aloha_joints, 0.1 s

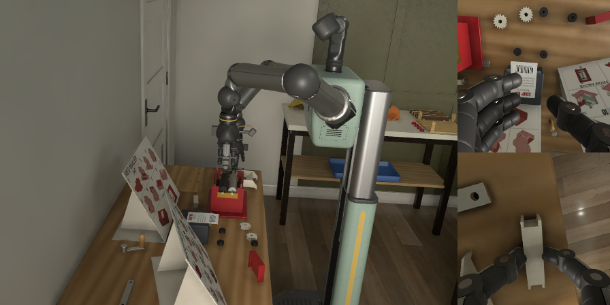R joints 90 60 -124 113 -62 -15 -119, 404 -354 26, -2 -8 -100, -18 -98 8, 12, tips 0 -15 144, 23 92 138, 0 14 146, -23 91 139. L joints 136 56 -126 123 -80 23 61, 437 301 308, -1 -1 -100, 0 100 -1, 27, tips 0 23 145, 23 -21 147, 0 -21 147, -23 -22 147. Torso joints 810. Base. Camera 406 1798 909, 1 -94 -35, -100 -4 6
[2.377, 0.972, -2.206, 2.144, -1.388, 0.398, 1.065, 0.21, 0.000, 0.023, 0.145, 0.023, -0.021, 0.147, 0.000, -0.021, 0.147, -0.023, -0.022, 0.147, 1.570, 1.045, -2.167, 1.966, -1.082, -0.261, -2.082, 0.09, 0.000, -0.015, 0.144, 0.023, 0.092, 0.138, 0.000, 0.014, 0.146, -0.023, 0.091, 0.139, 0.810, 0.000, 0.000, 0.000]

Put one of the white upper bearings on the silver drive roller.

[2.377, 0.972, -2.206, 2.145, -1.388, 0.398, 1.065, 0.21, 0.000, 0.022, 0.144, 0.023, -0.021, 0.147, 0.000, -0.021, 0.147, -0.023, -0.021, 0.147, 1.574, 1.047, -2.166, 1.971, -1.087, -0.260, -2.079, 0.00, 0.000, 0.018, 0.123, 0.023, 0.087, 0.141, 0.000, -0.035, 0.107, -0.023, 0.090, 0.139, 0.810, 0.000, 0.000, 0.000]
